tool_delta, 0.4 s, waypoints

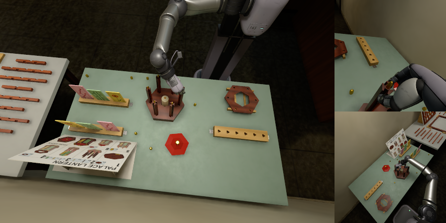R 80 653 363, 34 93 16, 41 0 -91, 10, tips 13 22 104, 13 51 106, 6 38 52, -8 36 47. Base. Camera 865, 1 93 36, 100 -1 0

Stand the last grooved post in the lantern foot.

R494502510501500500490t501512497i502488496m500500500r500499501
